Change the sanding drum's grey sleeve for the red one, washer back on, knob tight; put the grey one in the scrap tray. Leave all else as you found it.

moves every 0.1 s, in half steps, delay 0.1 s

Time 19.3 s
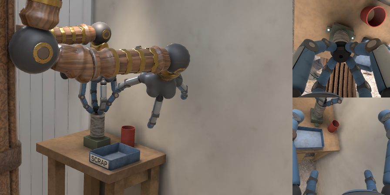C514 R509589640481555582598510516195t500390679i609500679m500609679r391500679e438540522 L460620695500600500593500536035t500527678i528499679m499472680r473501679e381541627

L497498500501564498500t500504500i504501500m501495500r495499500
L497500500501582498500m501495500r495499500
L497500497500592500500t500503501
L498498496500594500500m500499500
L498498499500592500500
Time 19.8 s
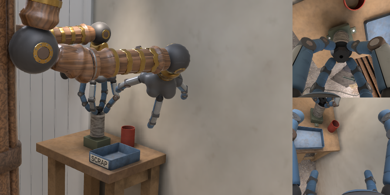C514 R509589640481555582598510516195t500390679i609500679m500609679r391500679e438540522 L460620695500600500594500465044t500531678i532500679m500467679r468500679e381541627

L498500499500592500500
L498498499500594500500
L498498499500594500500m500501500
L497498500500592500500
L498498499500592500500
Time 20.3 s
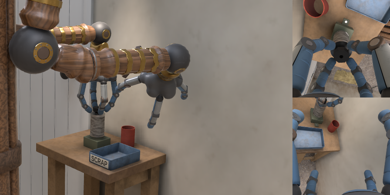C514 R509589640481555582598510516195t500390679i609500679m500609679r391500679e438540522 L460620695500600499531499405044t500532679i532500679m500468679r468500679e381541627

L500498497500592500500
L498498499500592500500
L497498500500594500500
L500498500500594500500
L500498500500592500500
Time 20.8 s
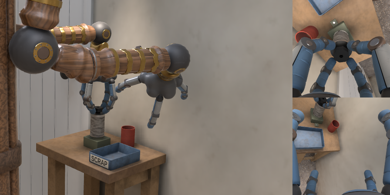C514 R509589640481555582598510516195t500390679i609500679m500609679r391500679e438540522 L460620695500600499444499417044t500532679i532500679m500468679r468500679e380541628

L498498499501592498500
L498498499501592498500
L498500499500592500500
L498500499500594500500
L498498499500594500500
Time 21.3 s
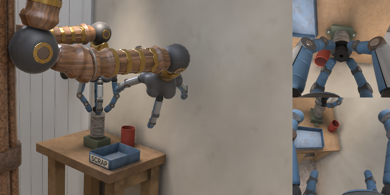C514 R509589640481555582598510516195t500390679i609500679m500609679r391500679e438540522 L460620695500600500400500492044t500532679i532500679m500468679r468500679e380541628

L498498499502592501500
L498498499502592501500
L497498497500592500500
L498498499500592500500
L498498499500594500500
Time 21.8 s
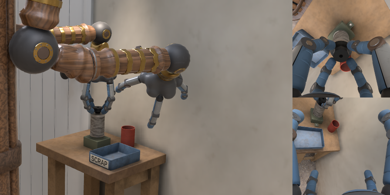C514 R509589640481555582598510516195t500390679i609500679m500609679r391500679e438540522 L460619695499600500432500573044t500532679i532500679m500468679r468500679e380541629

L498498499500594500500
L498498499501592498500
L498498499501592498500
L498498496500592500500
L498500499500578500500
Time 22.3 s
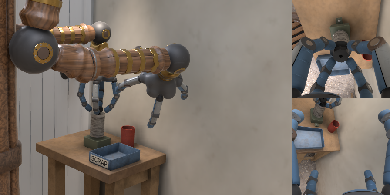C514 R509589640481555582598510516195t500390679i609500679m500609679r391500679e438540522 L460619695500600500515500599044t500532679i532500679m500468679r468500679e379541629

L498500499500540500500
L498498499500510500500
hold
hold
L498500499500496500500t500496500i496500500m500505500r505500500
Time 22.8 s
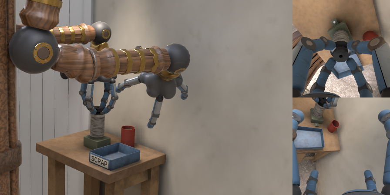C514 R509589640481555582598510516195t500390679i609500679m500609679r391500679e438540522 L460619695500600500541500591044t500532679i532500679m500468679r468500679e379541629

L497500497500492500500t500495500i495500500m500506500
L497500497500488500500t500495500i495500500m500506500r505500500
L498498499500482500500t500495500i495500500m500506499r505500500
L498498499500462500500t500501500i499500500m500501499r506500500
L498500499500440500500t500496498i495499497m499507497r505501497
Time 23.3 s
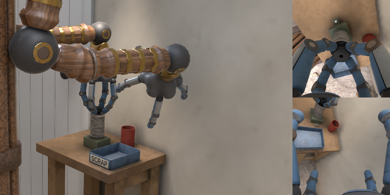C514 R509589640481555582598510516195t500390679i609500679m500609679r391500679e438540522 L460619695500600500529500596034t500527680i527501680m501473680r473499680e379541629

L498500499500426500500t500490494i486499492m499516492r513501492
L498498499500418500500t500484492i478499488m499523488r521502488
L498498499500414500500t500484492i477499488m499524487r522502488
L498496499500410500500
L498496499500406500500
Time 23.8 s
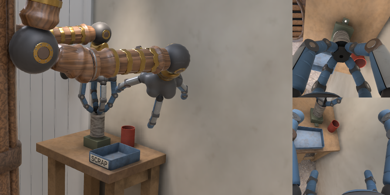C514 R509589640481555582598510516195t500390679i609500679m500609679r391500679e438540522 L460620695500600500455500589031t500525678i525501678m500475679r475499678e380541628

L498496499500406500500
L498496499500408500500
L498496499500408500500
L498496499500406500500
L498496499500406500500
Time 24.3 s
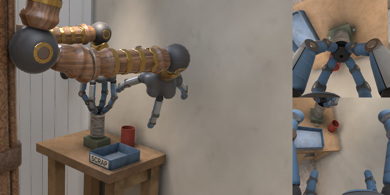C514 R509589640481555582598510516195t500390679i609500679m500609679r391500679e438540522 L460620695500600500402500520031t500526678i525501678m500475679r475499678e380541628

L498496499500408500500
L498496499500408500500
L498496499500406500500
L498496499500406500500
L498496499500408500500
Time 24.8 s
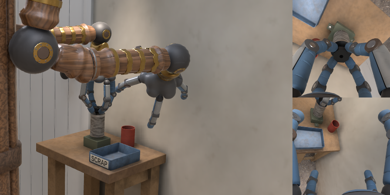C514 R509589640481555582598510516195t500390679i609500679m500609679r391500679e438540522 L460620695500600500424499435031t500526678i525501678m500475679r475499678e380541628

L498496499500408500500
L498496499500406500500
L498496499500406500500
L498496499500408500500
L498496499501408498500i479498489r522503488
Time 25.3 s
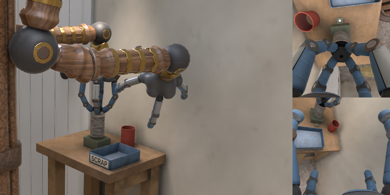C514 R509589640481555582598510516195t500390679i609500679m500609679r391500679e438540522 L460620695500600499504499400031t500526678i525501678m500475679r475499678e381541628

L498496499501406498500
L500496497500406500500
L498496499500406500500
L498496499500408500500
L500496497500408500500
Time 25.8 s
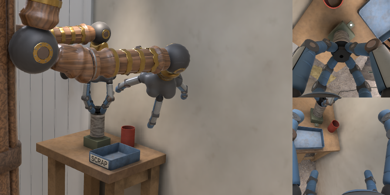C514 R509589640481555582598510516195t500390679i609500679m500609679r391500679e438540522 L459620695500600500581500441031t500526678i525500678m500475679r475500678e381541627

L498496499500406500500
L498496499500406500500
L498496499500410500500
L500496500500416500500
L500496500500442500500
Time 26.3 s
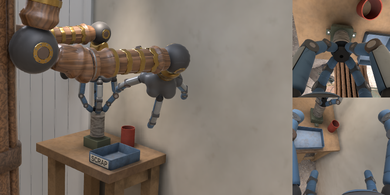C514 R509589640481555582598510516195t500390679i609500679m500609679r391500679e438540522 L459620695500600500597500525031t500526678i525500678m500475679r475500678e381541626

L498496499501476498500
hold
Lt500484492i479500489m501522488
Lt500486492i481500490m501520489r520502489
L500496500500502500500t500494497i491500496m500509496r509501496
L500496500500504500500t500501500i500499500m499500500r499500500
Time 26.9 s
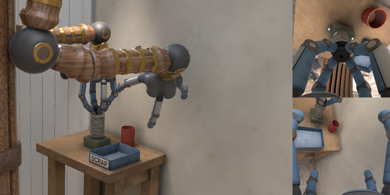C514 R509589640481555582598510516195t500390679i609500679m500609679r391500679e438540522 L459620695500600500590500543031t500526678i525500678m500475679r475500678e381541626

L500496500500510500500t500501500i501500500m500499500
L498498499500516500500t500502500i502500500m500499500r499500500
L498498499500532500500i502501499m501499499r499500499
L498498499500554500500t500504500i504501499m501497499r497500499
L498498499500574500500t500503500r497500499
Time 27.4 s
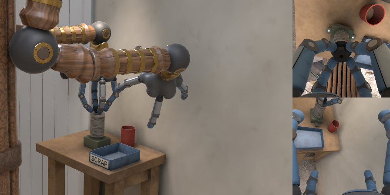C514 R509589640481555582598510516195t500390679i609500679m500609679r391500679e438540522 L460619695500600500596500529036t500528679i528500678m499472679r472500679e381541626

L497500497500586500500i502500501r498500500
L497500497500590500500i501500501m500498500
L498498499500592500500t500501500i501500501r499500501
L498498499500592500500e496500510
L498498499500592500500
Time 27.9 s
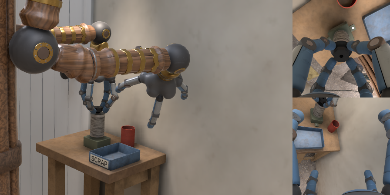C514 R509589640481555582598510516195t500390679i609500679m500609679r391500679e438540522 L460619695500600500587500450043t500531679i531500679m499469679r469500678e381541627

L497498500500594500500
L500498497500594500500
L498500499500592500500
L498500499500592500500
L498498499500592500500
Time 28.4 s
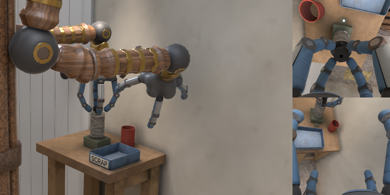C514 R509589640481555582598510516195t500390679i609500679m500609679r391500679e438540522 L460619695500600500515500401044t500532679i531500679m499468679r468500679e380541628

L498498499500592500500
L498498499500594500500
L498498499500594500500
L498498499500592500500
L498498499500592500500
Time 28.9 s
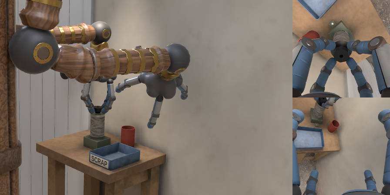C514 R509589640481555582598510516195t500390679i609500679m500609679r391500679e438540522 L460619695500600500431500428044t500532679i531500679m499468679r468500679e380541628

L498498499500592500500
L498498499500592500500
L498498499500594500500
L498498499500594500500
L498498499500592500500
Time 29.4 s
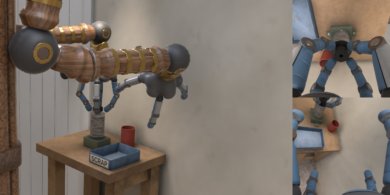C514 R509589640481555582598510516195t500390679i609500679m500609679r391500679e438540522 L460619695500600500400500509044t500532679i531500679m499468679r468500679e380541628

L498498499500592500500
L498500499500592500500
L498500499501594498500
L498498499501594498500
L498498499502592501500
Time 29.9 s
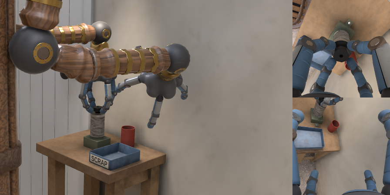C514 R509589640481555582598510516195t500390679i609500679m500609679r391500679e438540522 L460619695500600500446500584044t500532679i531500679m499468679r468500679e379541629

L498498499502592501500
L498498499500592500500
L498498499500592500500
L498498499500580500500
L498498499500544500500
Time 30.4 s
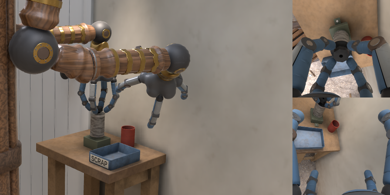C514 R509589640481555582598510516195t500390679i609500679m500609679r391500679e438540522 L460619695500600500532500595044t500532679i531500679m499468679r468500679e379541629

hold
hold
L498500499501496498500i499500500r502500500
L497500497501494498500t500496500i495500500m501504500r505500500
L497498497500488500500r505500500
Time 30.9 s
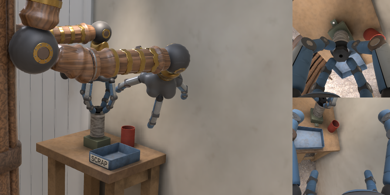C514 R509589640481555582598510516195t500390679i609500679m500609679r391500679e438540522 L460619695500600501549500587044t500532679i531500679m499468679r468500679e379541629

L498498499500480500500t500496500i495500500m500504500r506500500
L498500499500462500500t500496500i495500500m500505500r506500500
L498500499498440499500t500496500i500499499r501500499
L498500499500424500500t500498499i495499498m500504498r506501497
L498500499500414500500t500492495i486499493m500512493r515501492
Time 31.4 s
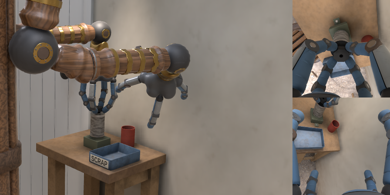C514 R509589640481555582598510516195t500390679i609500679m500609679r391500679e438540522 L460619695500600500520500598034t500527679i527501680m500473679r473499680e379541629

L498498499500408500500t500487493i477499489m499520489r523501488
L498498499500406500500t500485492i476499487m499522488r525501487
L498498499500408500500
L498498499500408500500
L498498499500406500500
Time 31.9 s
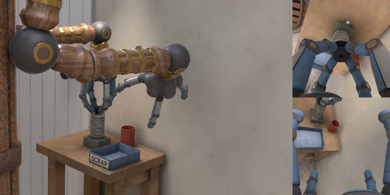C514 R509589640481555582598510516195t500390679i609500679m500609679r391500679e438540522 L460619695500600500438500578031t500525678i525500678m500474678r475499679e379541629

L498498499500406500500
L498498499500408500500
L498498499500408500500
L498498499500406500500
L498498499500406500500
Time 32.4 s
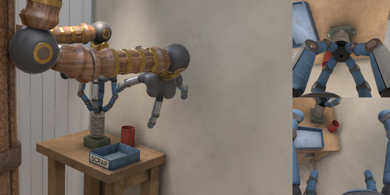C514 R509589640481555582598510516195t500390679i609500679m500609679r391500679e438540522 L460619695499600500400499500031t500525678i525500678m500474678r475500679e380541628

L498498499500408500500
L498496499500408500500
L498496499501406498500
L498498499501406498500
L498498499500408500500
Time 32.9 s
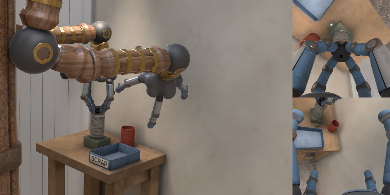C514 R509589640481555582598510516195t500390679i609500679m500609679r391500679e438540522 L460619695500600500439500421031t500525678i525500678m500475678r475500679e380541628

L498496499500408500500i477501488m501521489r524500487
L498498499500406500500
L498498499500406500500
L498496499501408498500
L498498499501408498500
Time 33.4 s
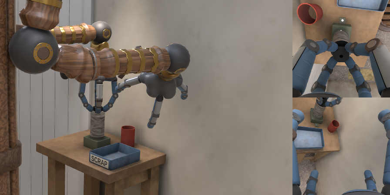C514 R509589640481555582598510516195t500390679i609500679m500609679r391500679e438540522 L460619695499600500524500403031t500525678i525501678m501475678r475499679e381541628

L498498499500406500500
L498496499500406500500
L498498499500408500500
L498498499501408498500
L498496499501406498500
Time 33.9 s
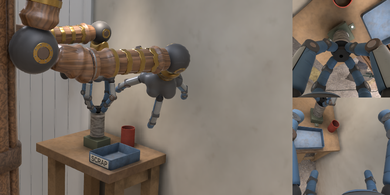C514 R509589640481555582598510516195t500390679i609500679m500609679r391500679e438540522 L460619695500600500591500458031t500525678i525501679m501475678r475499679e381541627

L498496499500406500500
L498498499500408500500i477499487m499521489r524501487
L498498499500430500500
L498496499500468500500
hold
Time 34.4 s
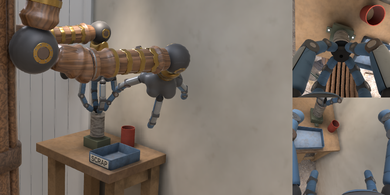C514 R509589640481555582598510516195t500390679i609500679m500609679r391500679e438540522 L460619695500600500592500539031t500525678i525501678m500475678r475499679e381541626

Lt500489494i480500490m499518491r521501489
Lt500491496i484500492m499514493r517501492
hold
hold
L498496499t500490495m500514493r518500491
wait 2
L498496499500502500500t500495498i492500496m500507497r509500496
L498496499500506500500t500501500i499500500m500501500r501500500
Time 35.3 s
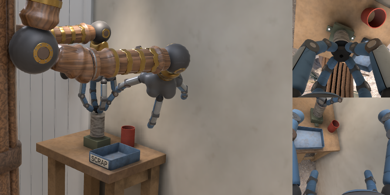C514 R509589640481555582598510516195t500390679i609500679m500609679r391500679e438540522 L460619695500600500591500542032t500526678i525501679m500474678r474500679e381541626

L498496499500510500500i501500500m500499500r499500500
L498496499500518500500t500501500i501500500m500499500r499500500
L498498499500540500500t500502499i502500499m500498499r498500499
L498498499500560500500t500503499i502500499m500498499r498500499
L498500499500574500500t500503500i503501500m500497500r497500500
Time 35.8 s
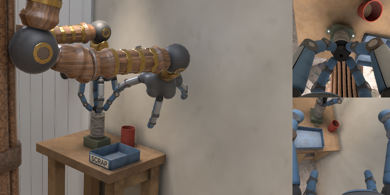C514 R509589640481555582598510516195t500390679i609500679m500609679r391500679e438540522 L460618695500600500598500518037t500529678i528500679m500472678r472500679e381541627

L498500499500584500500
L497498497500590500500i502500500r497500500
L497498497500592500500i502499500m500499500
L498500499500592500500m500499500
L498500499500592500500t500501500
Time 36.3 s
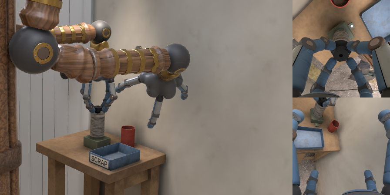C514 R509589640481555582598510516195t500390679i609500679m500609679r391500679e438540522 L460618695500600500579500439042t500531678i531500679m500469678r468500679e381541627

L498498499500594500500t500501501
L498498499500594500500m500499500
L498498499500592500500
L497498500500592500500
L498498499500592500500
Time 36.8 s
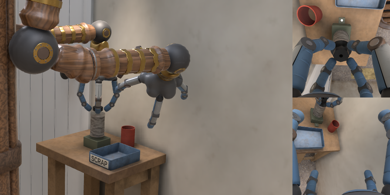C514 R509589640481555582598510516195t500390679i609500679m500609679r391500679e438540522 L460618695500600500501500400044t500532679i532500679m500468678r468500679e380541627

L498498499500592500500
L498500499500594500500
L498500499500594500500
L498498499500592500500
L498498499500592500500
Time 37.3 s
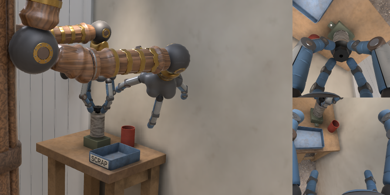C514 R509589640481555582598510516195t500390679i609500679m500609679r391500679e438540522 L460619695500600500422500437044t500532679i532500679m500468678r468500679e380541627

L498498499500592500500
L498498499500592500500
L498498499500594500500
L498498499500594500500
L498498499500592500500
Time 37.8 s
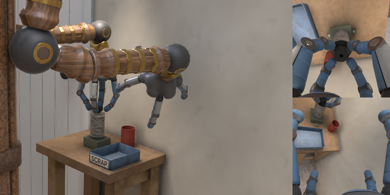C514 R509589640481555582598510516195t500390679i609500679m500609679r391500679e438540522 L460618695500600500403500522044t500532679i532500679m500468678r468500679e380541628

L498500499500592500500
L498500499500592500500
L498498499501592498500
L498498499501594498500e493500508
L498498499500594500500
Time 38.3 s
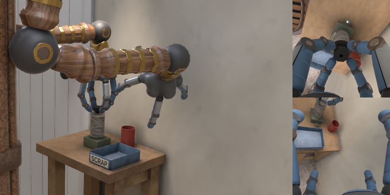C514 R509589640481555582598510516195t500390679i609500679m500609679r391500679e438540522 L460618695500600500457500590044t500532679i532500679m500468678r468500679e380541628

L497498500500592500500
L500498497501590498500
L498498499501588498500
L498498499500562500500
L498500499500524500500
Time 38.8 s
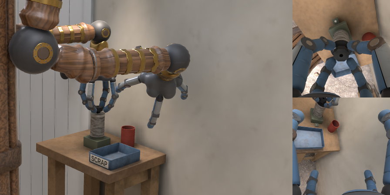C514 R509589640481555582598510516195t500390679i609500679m500609679r391500679e438540522 L460618695500600500540500592044t500532679i532500679m500468678r468500679e378541629

hold
hold
hold
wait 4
L497500500500498500500t500495499i496500500m500503500r504500499
L497500500500494500500t500494499i495500500m500504500r506500499
